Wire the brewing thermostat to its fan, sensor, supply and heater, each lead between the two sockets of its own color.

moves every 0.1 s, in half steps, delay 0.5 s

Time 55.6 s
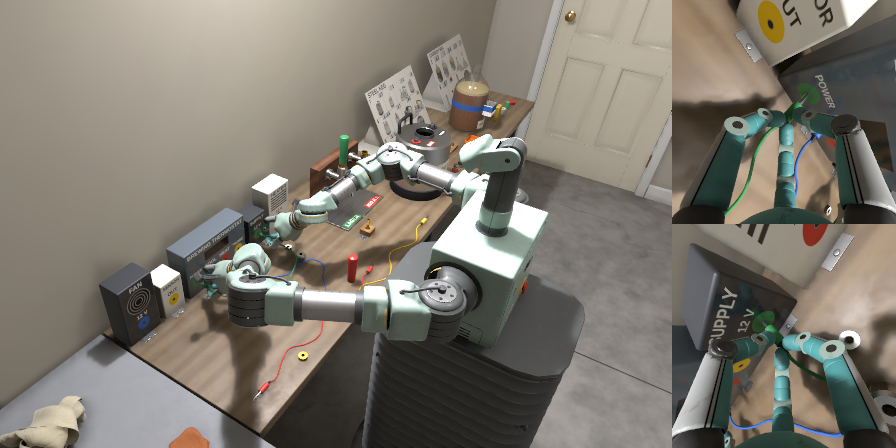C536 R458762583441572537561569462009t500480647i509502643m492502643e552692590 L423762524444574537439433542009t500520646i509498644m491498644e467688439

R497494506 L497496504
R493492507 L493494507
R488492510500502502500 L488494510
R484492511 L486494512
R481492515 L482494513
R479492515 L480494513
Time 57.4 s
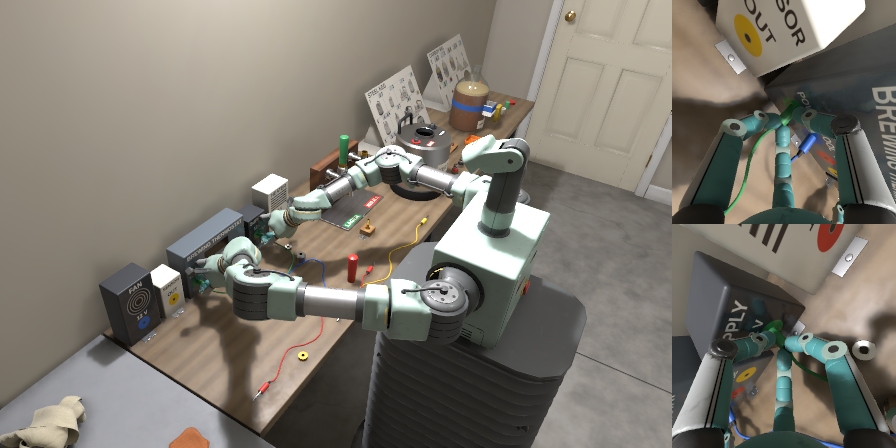C536 R454761586442573536561568461011t500480647i509505643m492505643e549693588 L417760528445575537438434542013t500520646i508491645m491492645e468689444

hold
hold
hold
Rt500498500i498503500m502503500 Li510494503m491493503
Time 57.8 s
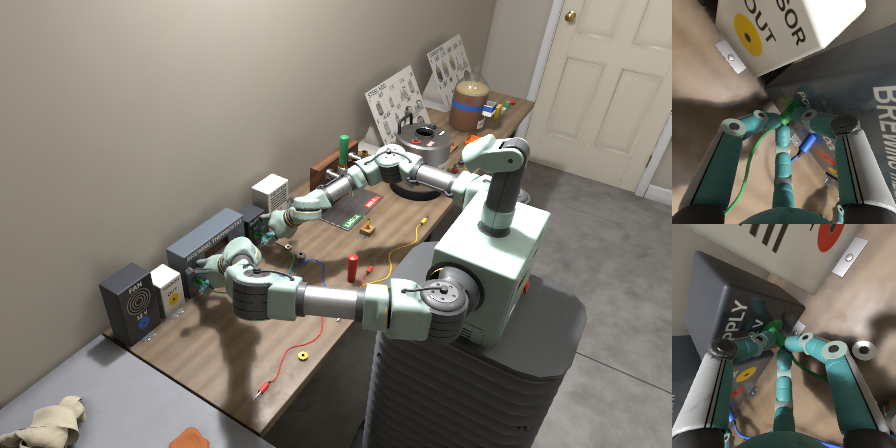C536 R454762586442573536561569461010t500480647i509504643m492504642e549692588 L417761528445575537438434542012t500520646i508493644m491494644e468689444

R502488502t500493500i518514505m482514505 L502492500i511493503m489491503
R504484501i521516505m479516505 L504486501i512492503m488491503
R508482499500498500500t500496500m479514504 L511480498i505497501m495496501e499484504
R519468497500494500500i505502501m495503501 L523464498500494500500i500500501m500501500
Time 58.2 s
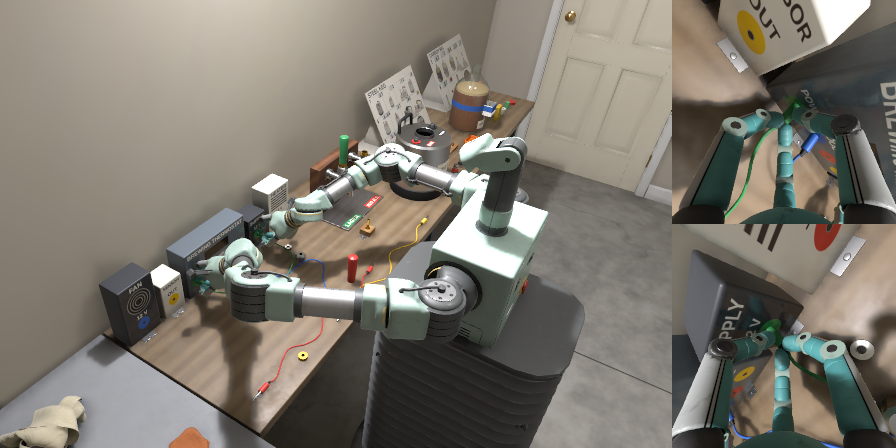C536 R455762586441572537561569461009t500480647i508502642m492502642e550692589 L418761528445575537438433542010t500520646i509496644m491497644e467689443

R533454499500490500500t500501500i497497500m503497500 L537448498500486500500i498501500m502502500
R550442502500480498500i495496499m506495499 L556436503500472500500i498501500
R566438505500470498500 L576432507498458500500
R582442508500460498500 L596438508498446500500
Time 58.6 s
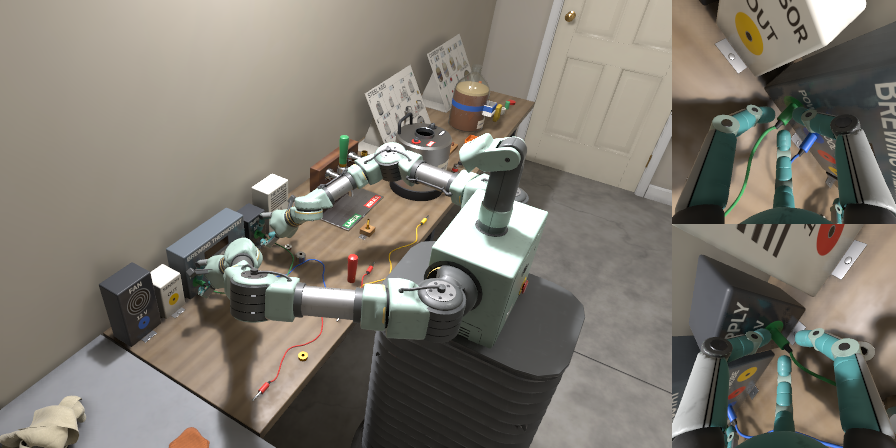C536 R454761586441572537561570461038t500474647i523514647m477515647e550691589 L418760528444574537438433542027t500520646i519489647m481488647e467689443

R594450508498454498500 L608446508498436500500
R606458508498450498500e618466573 L620456508500430500500
R617464506498448498500e628468568 L629464508500428498500
R627468507498448498500e636470561 L637474507500426498500
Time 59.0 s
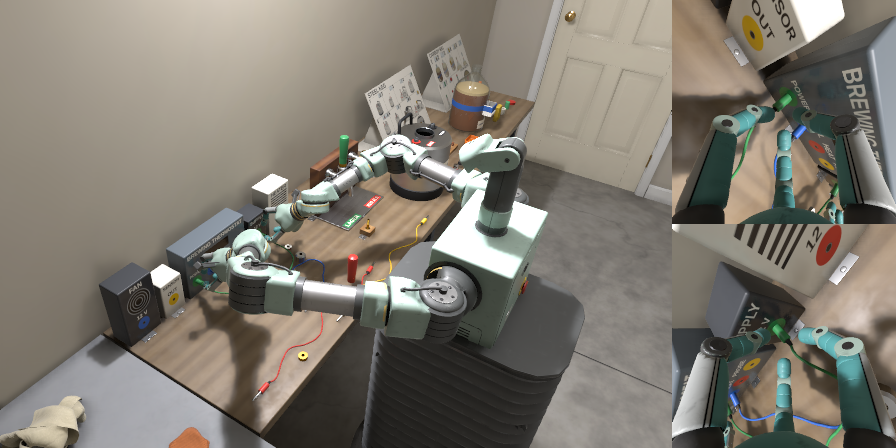C536 R459754586439572533563569466038t500474647i523514647m476514647e554687593 L423753528441574532435433536025t500520646i518490647m482490647e467683443

R633472506498448498500e639470552 L643482506498426498500
R639476507498448498500e645468543 L647490507498426498500
R641480508500446498500 L647496507498426500500
R640482510501448496500e640476522 L641502506500428500500
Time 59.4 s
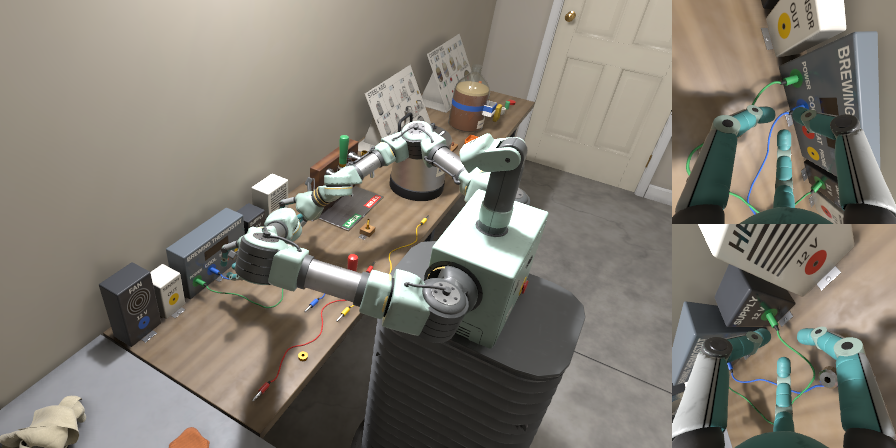C536 R473747587434573518571568482036t500474647i523513647m477513647e570681604 L439745528435575511426434513024t500520646i517490647m482490647e470674455

R638484511501448496500e641494516 L635508507500430498500
R636488513501450496500 L627516507500430498500
R631490516500450498500 L618522508500430498500
R627492517500448498500 L606530510500430498500
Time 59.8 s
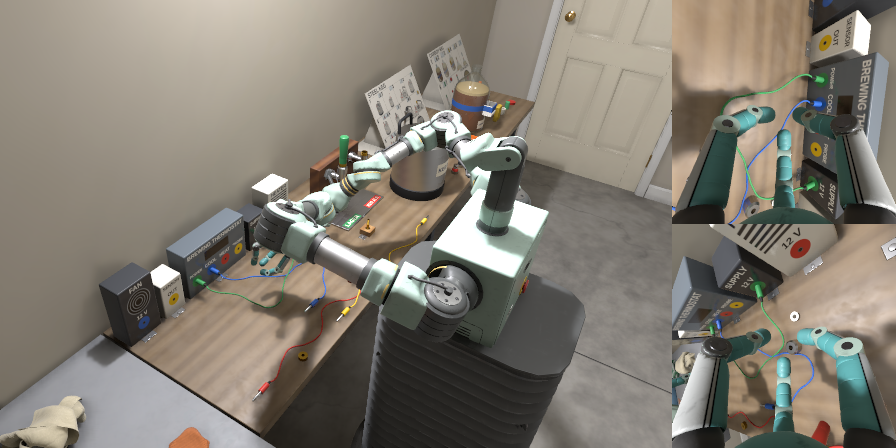C536 R494743587433574498574567502036t500474647i523513647m477513647e592676613 L461743529436575486426434484024t500520646i517490647m482490647e478669474

R625492519500446498500 L595536512500430498500
R618492522500446498500 L577546513500430498500
R611492525500448498500 L560554514500430498500
R599494529500454498500 L538562515502438500500
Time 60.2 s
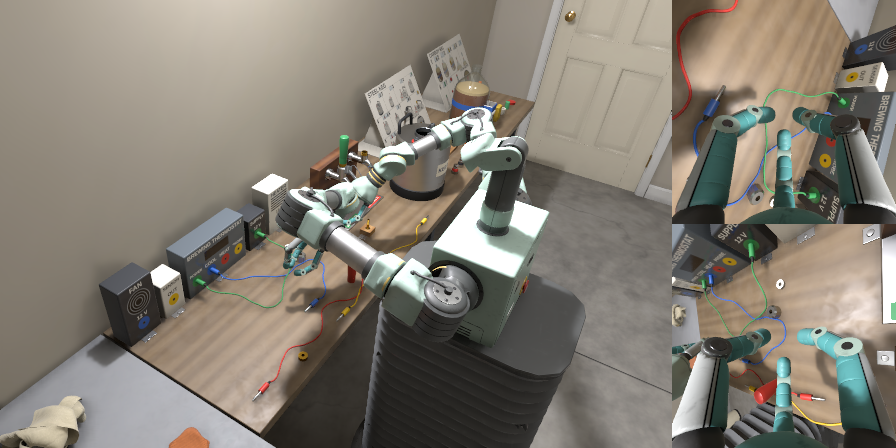C536 R516741589437575481572566522036t500474647i523513647m477513647e615673616 L482744529446576463438435457024t500520646i517490647m482490647e488671490

R586494531500460500500 L520564516502450500500
R566494527500472500500 L504558513502466500500
R547496522500482500500 L494546509502478500500
R528496513 L493530505
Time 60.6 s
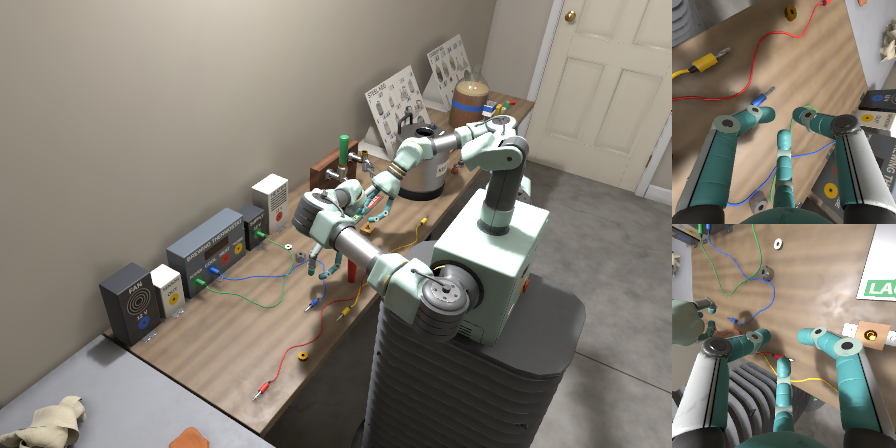C536 R533741592444576467565565539036t500474647i523513647m477513647e634678615 L496749531462576447454435439024t500520646i517490647m482490647e495679500

hold
hold
hold
R500498498
